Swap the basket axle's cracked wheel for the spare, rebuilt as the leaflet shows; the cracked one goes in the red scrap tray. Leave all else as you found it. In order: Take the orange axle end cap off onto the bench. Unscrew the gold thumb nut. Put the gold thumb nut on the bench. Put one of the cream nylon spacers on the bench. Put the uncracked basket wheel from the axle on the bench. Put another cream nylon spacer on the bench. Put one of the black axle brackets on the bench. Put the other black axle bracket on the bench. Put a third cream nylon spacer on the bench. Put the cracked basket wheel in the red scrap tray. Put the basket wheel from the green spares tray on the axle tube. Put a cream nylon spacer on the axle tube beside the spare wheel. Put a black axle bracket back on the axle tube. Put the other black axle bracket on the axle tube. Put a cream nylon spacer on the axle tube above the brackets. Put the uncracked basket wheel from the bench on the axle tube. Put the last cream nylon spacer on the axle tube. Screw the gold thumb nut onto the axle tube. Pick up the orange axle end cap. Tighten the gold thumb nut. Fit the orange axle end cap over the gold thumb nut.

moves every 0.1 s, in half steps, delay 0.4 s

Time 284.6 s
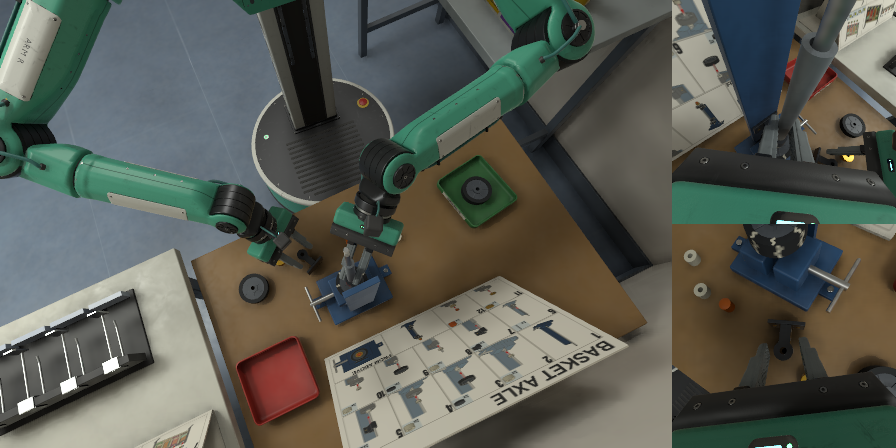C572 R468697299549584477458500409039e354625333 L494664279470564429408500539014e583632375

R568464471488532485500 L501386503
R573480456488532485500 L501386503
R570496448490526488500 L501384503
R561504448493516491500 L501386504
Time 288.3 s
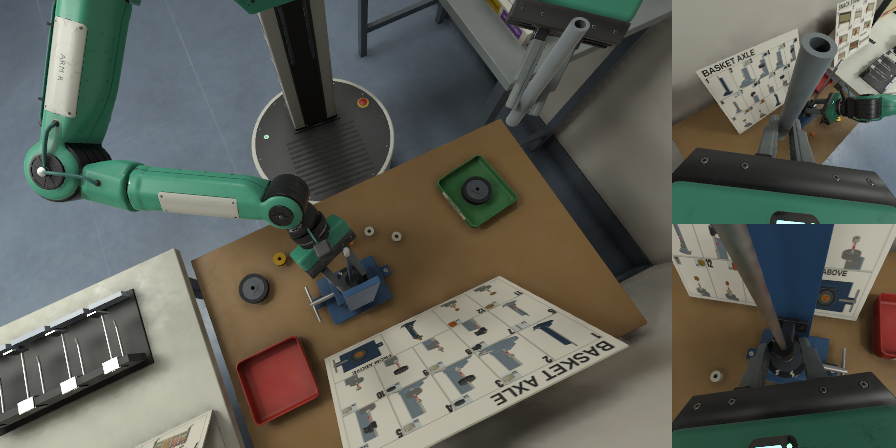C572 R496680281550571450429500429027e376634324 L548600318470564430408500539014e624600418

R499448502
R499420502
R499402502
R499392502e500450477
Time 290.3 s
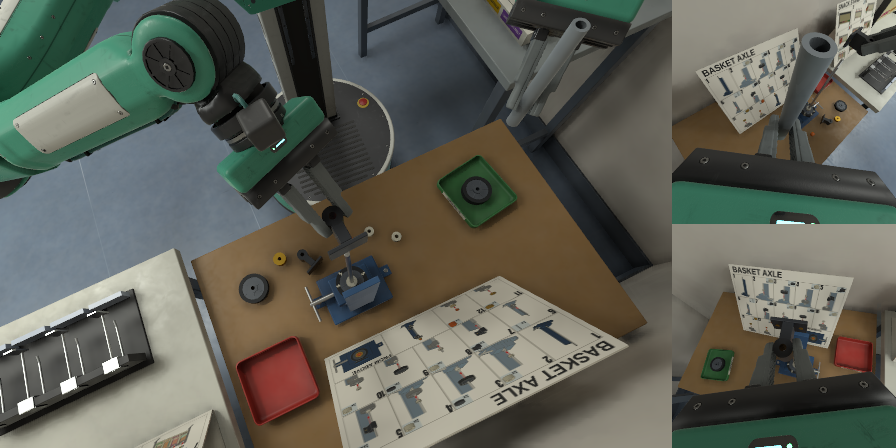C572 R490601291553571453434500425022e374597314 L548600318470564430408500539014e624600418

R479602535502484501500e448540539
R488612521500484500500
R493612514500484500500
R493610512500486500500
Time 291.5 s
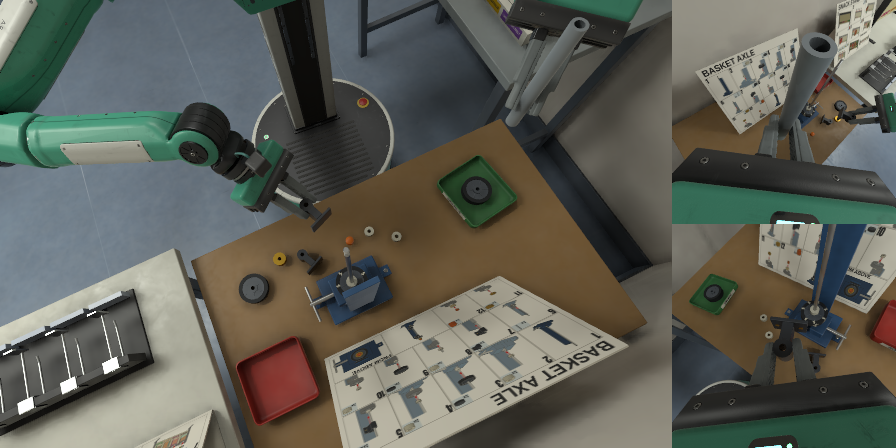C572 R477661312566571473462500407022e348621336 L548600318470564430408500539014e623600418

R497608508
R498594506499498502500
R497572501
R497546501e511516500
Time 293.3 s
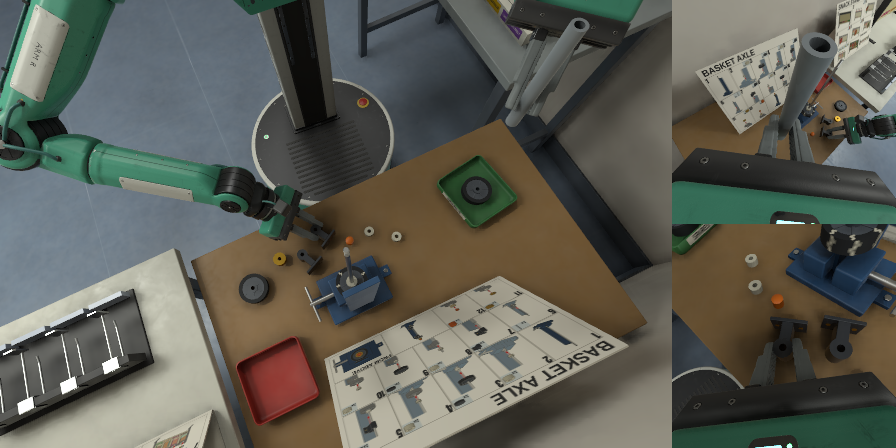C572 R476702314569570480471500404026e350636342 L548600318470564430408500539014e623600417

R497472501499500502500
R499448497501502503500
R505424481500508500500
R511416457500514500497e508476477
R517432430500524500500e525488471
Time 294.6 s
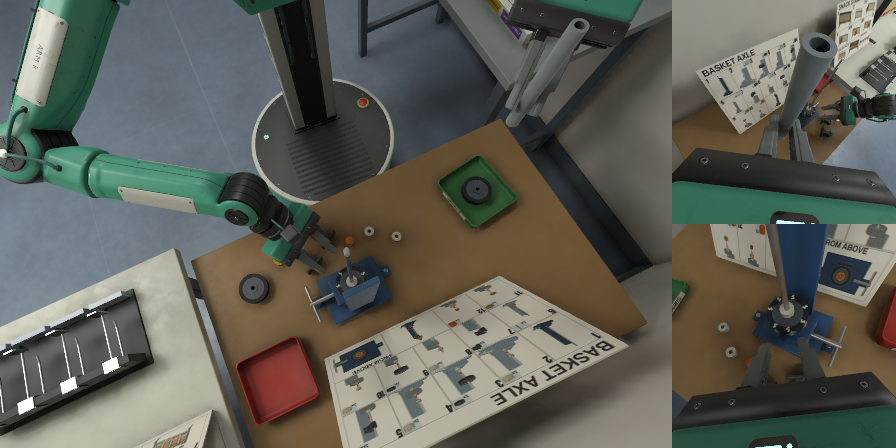C572 R485682290560571464448501415036e361634332 L548600318470565430408500539014e623600417

hold
hold
hold
hold
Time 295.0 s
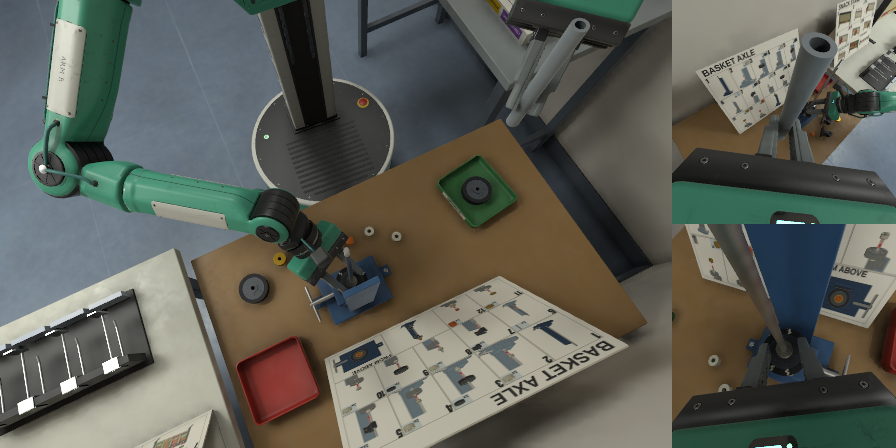C572 R497683281558571460443500418036e374639328 L548600318470564430408500539014e623600418

hold
R499498502500500500474
hold
hold
hold
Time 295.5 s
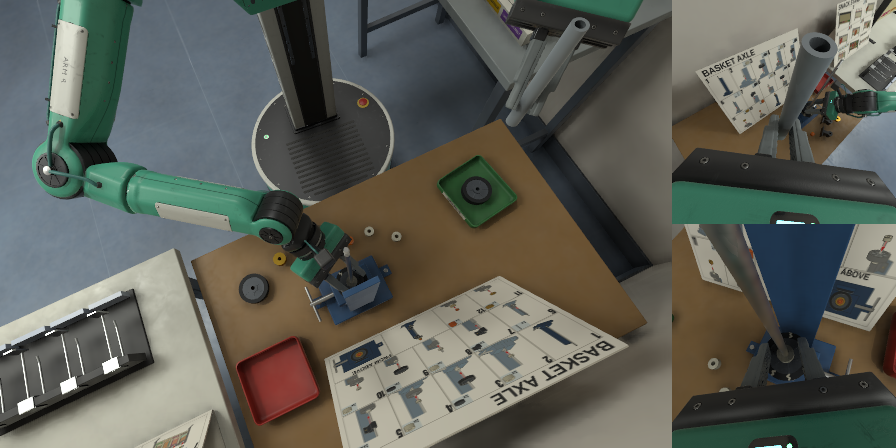C572 R497683281558571460443500418036e374639328 L548600318470564430408500539014e623600418

R499494502e502492494
R499474502
R499448502
R499418502
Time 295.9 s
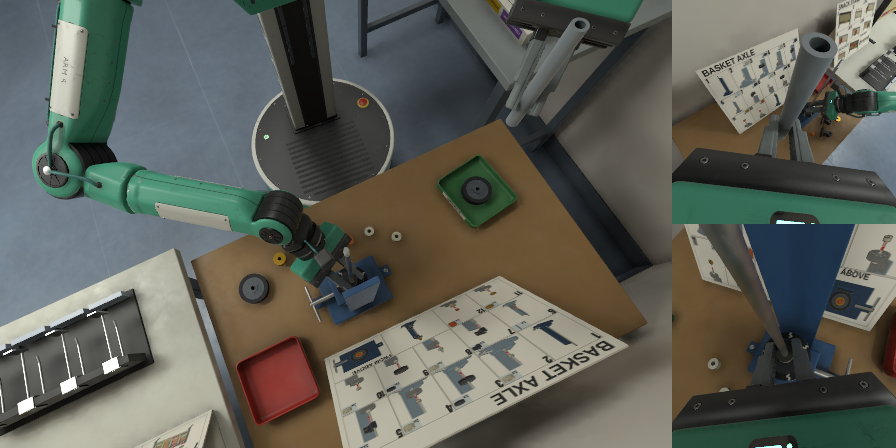C572 R497683281558571460443500418021e374639328 L548600318470564430408500539014e623600418

R499398502
R499388502e501450475
R499388502e503446474
R500386500
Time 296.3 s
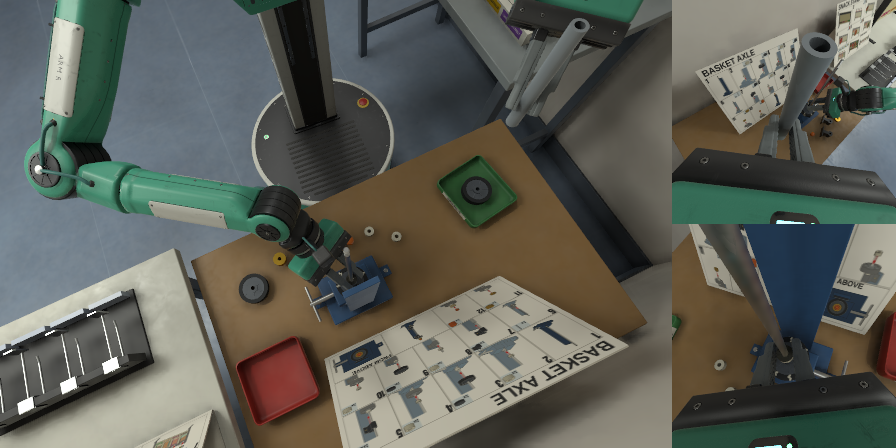C572 R497674281558571460443500418021e374635325 L548600318470564430408500539014e623600418

R499390502
R499390502
R499388502
R499388502e516446478
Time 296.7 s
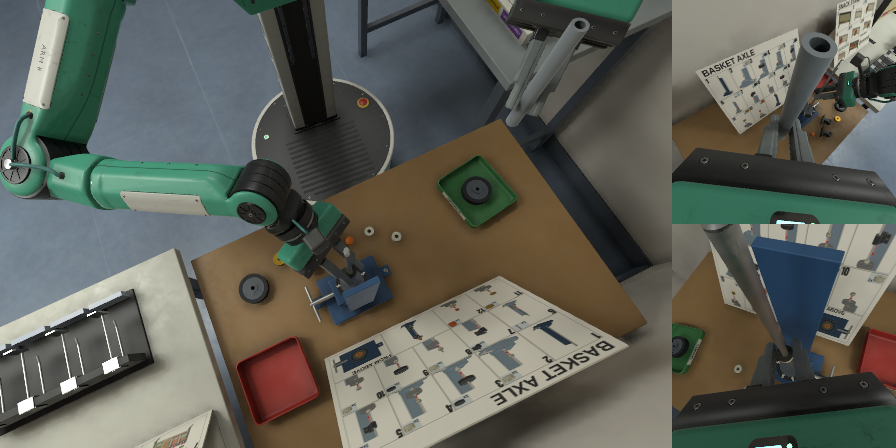C572 R497650281558571459443500418021e374624320 L548600318470564430408500539014e624600418

R499390502e518444479
R500388500e518444481
R494394500
R469412493500498500500
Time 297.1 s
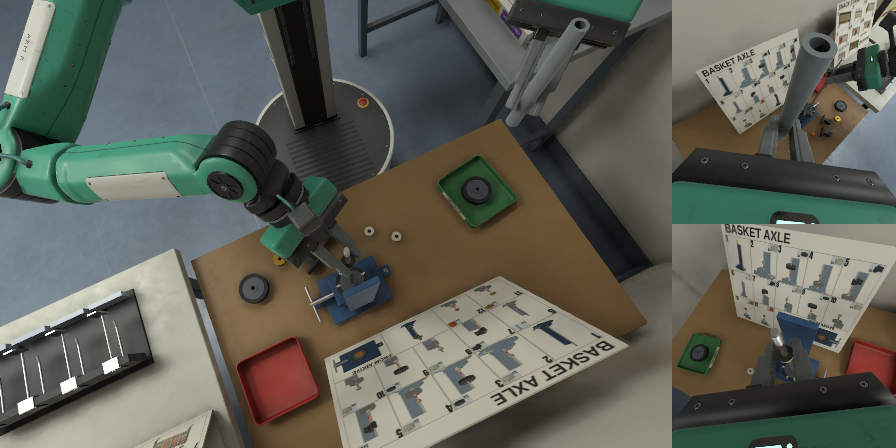C572 R496627281558571460443500418021e376614316 L548600318470564430408500539014e623600418

R440438483500496500500
R413474475501492498500
R399510472500490500500
R403542474500488500500
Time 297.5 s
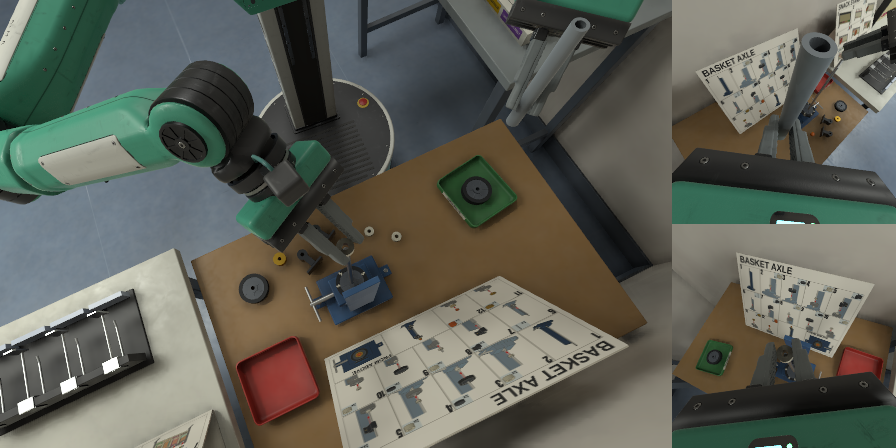C572 R494606280558571460443500418021e377603314 L548600318470564430408500539014e623600418

R417564477500488500500
R440586483500488500500
R461600490502490501500
R476608496502490501500
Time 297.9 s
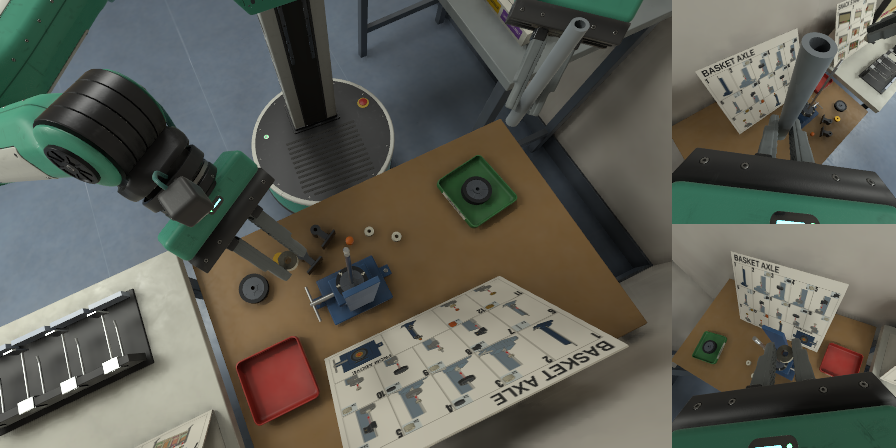C572 R475606274561571464449500414021e360604322 L547600318470564430408500539014e623600418

R482610498499490502500
R485610499500492500500
R487610500500492500500e489530519
R487612500500492500500
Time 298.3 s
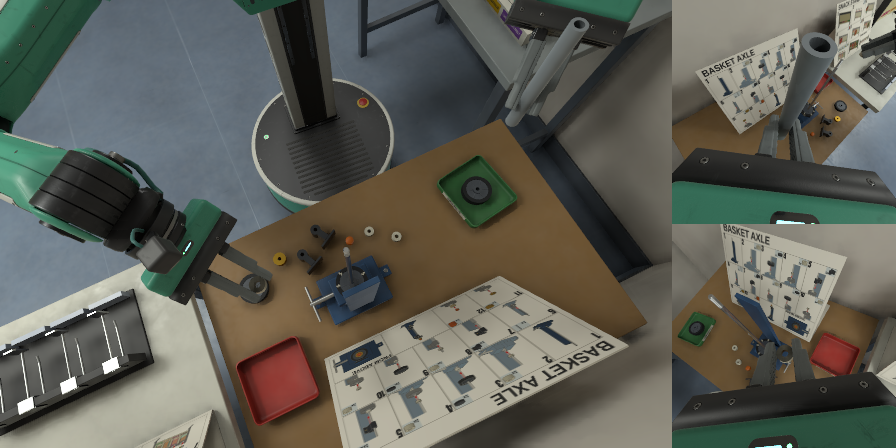C572 R466626271564571469456501410021e350611330 L548600318470564430408500539014e623600418

R485610499500490500500
R485610501500490500500
R485610499500492500500
R487610500500492500500
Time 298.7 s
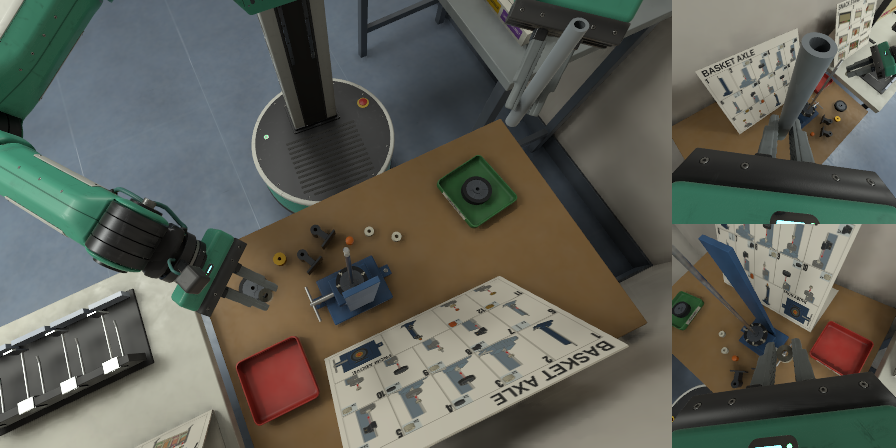C572 R463650270565571473462500408021e348618334 L547600318470564430408500539014e623600418

R489610500500492500500
R491610501498494499500
R493608502
R497590501500498500500
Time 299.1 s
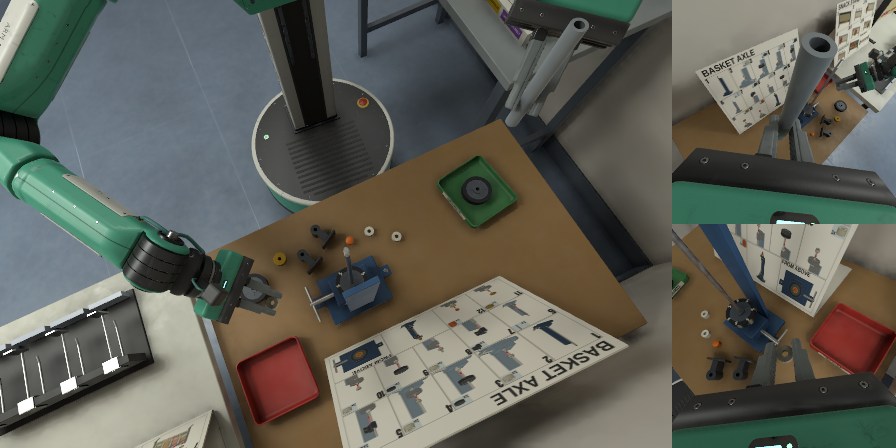C572 R460675269567571478468501405021e348626338 L547600318470564430408500539014e623600418

R499572502
R499546502
R499526502
R500508500
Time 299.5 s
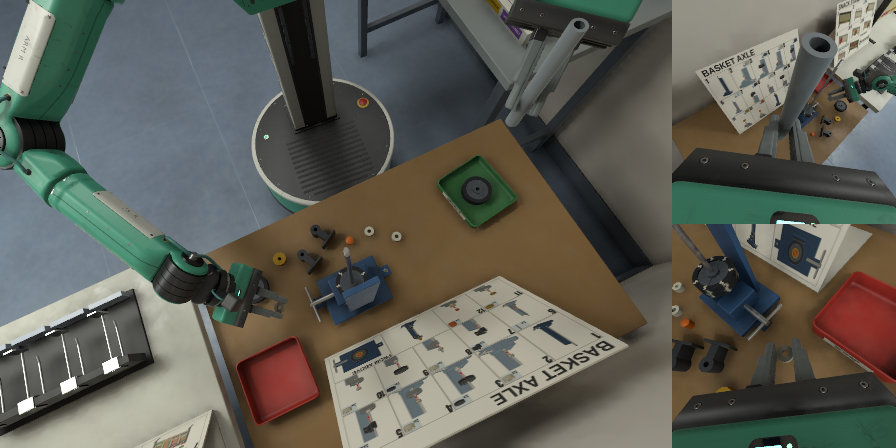C572 R458697269568570480471501404021e352635340 L547600318470565430408500539014e623600418

hold
hold
R500500500500500500500
hold
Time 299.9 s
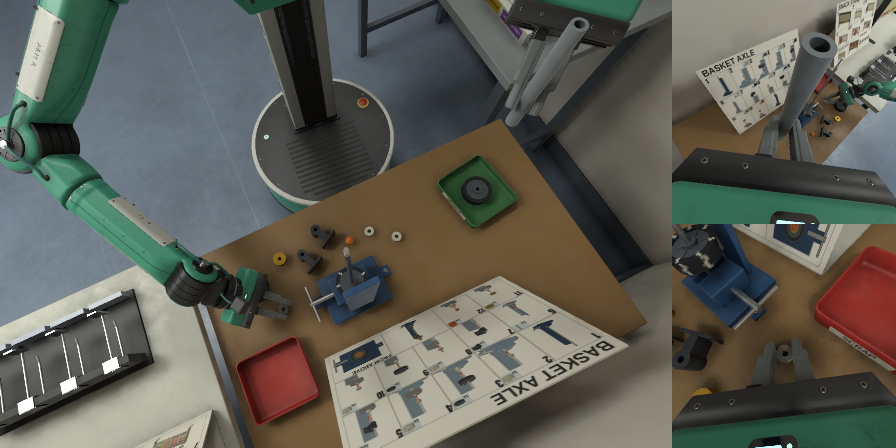C572 R458703269568570480471500404021e354638340 L547600319470564429408500539014e623600418

hold
hold
R499498502
hold
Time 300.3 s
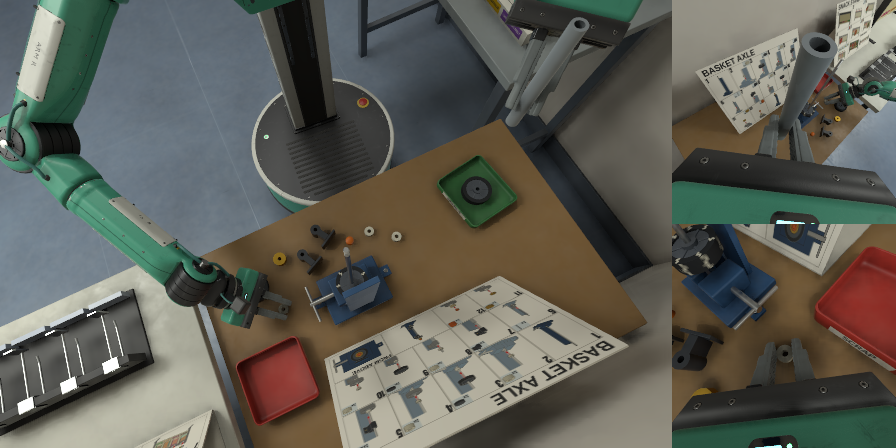C572 R458703269568570480471500404021e354638340 L548600318470564430408500539014e623600417

hold
hold
R499498502500500500516
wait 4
R499486502499500502500
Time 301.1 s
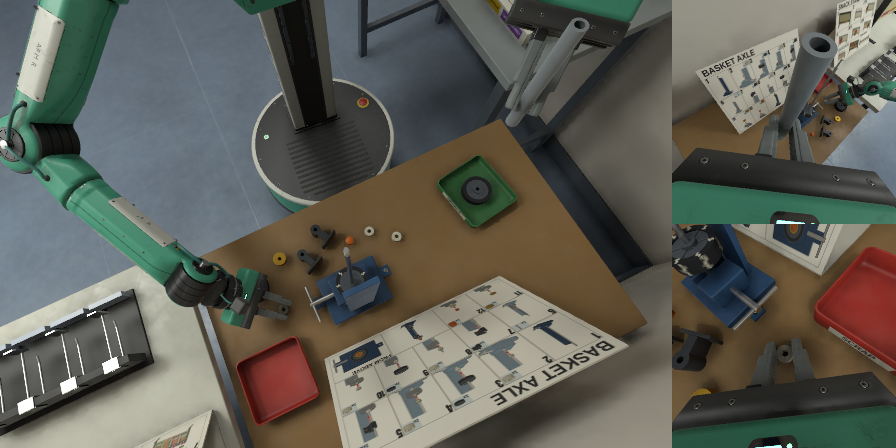C572 R458703269568570480471501404033e354638340 L548600318470564430408500539014e623600418

R499466504
R509442512499504502500
R522424523500508500540
R538432541500514500540
R557458561500520500536
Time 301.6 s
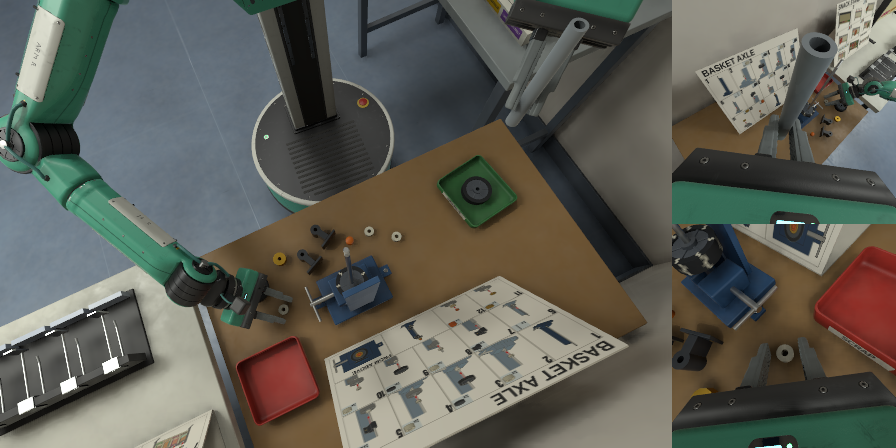C572 R458702269568571480471500404037e353637340 L548600318470564430408500539014e623600418

R569478574500526500500
R573484575500528500500
R578488554498528499500
R587496523498530499500
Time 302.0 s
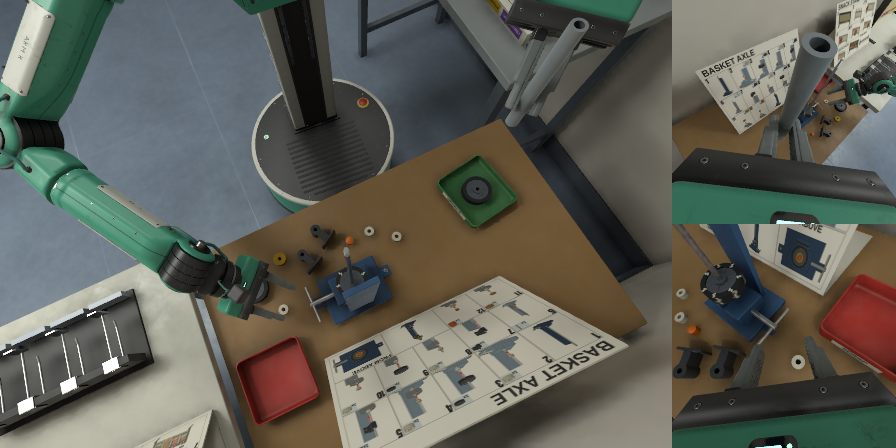C572 R464688275566571475464500407075e351633339 L547600318470564430408500539014e623600418

R583504494498526499500
R570508470500518500500
R551508463500510500500
R537502469
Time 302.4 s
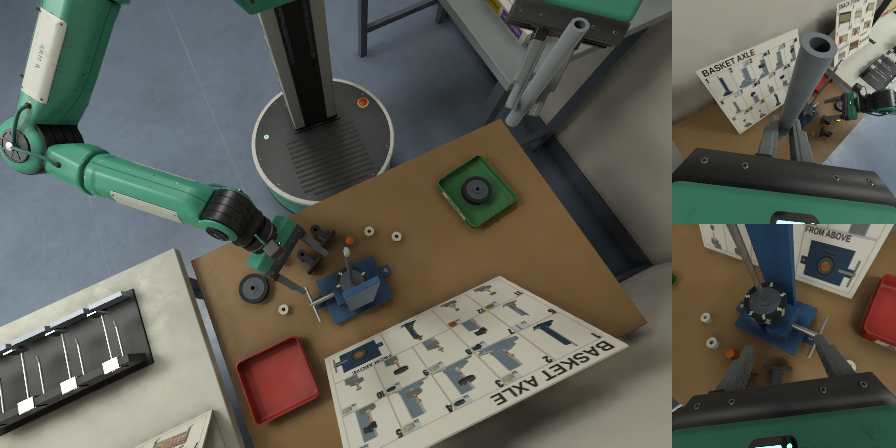C572 R480686289560571463447500415079e362646340 L548600318470564430408500539014e623600418

R522498480
hold
R502498501
hold
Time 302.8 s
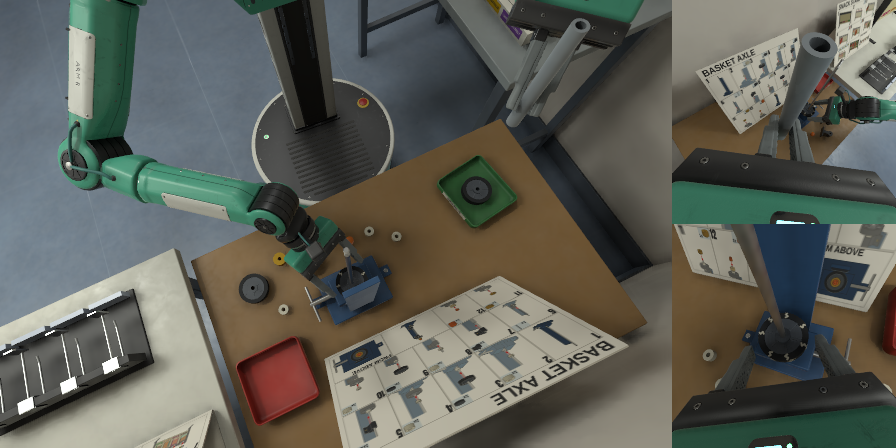C572 R494688283555571456437500422079e376652336 L548600318470565430408500539014e623600417

hold
hold
R497498501500500500476
hold
hold
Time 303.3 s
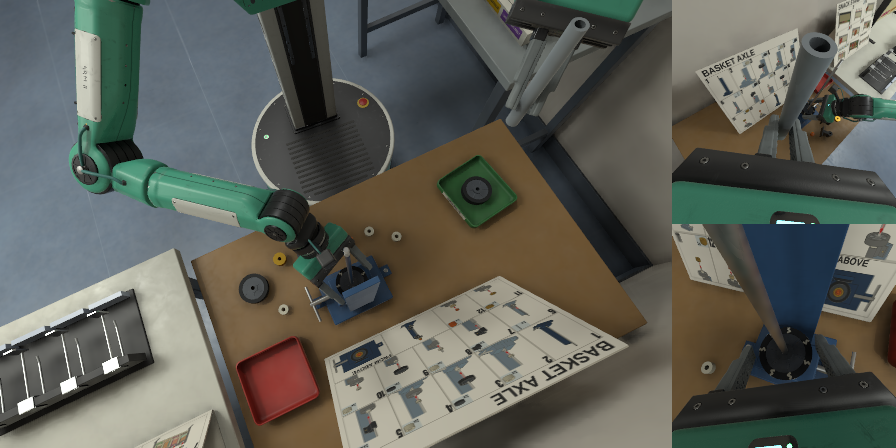C572 R497687281555571456437500422079e378652336 L548600318470564430408500539014e623600418

R500498500
hold
R499486502
R499464502
R499436502
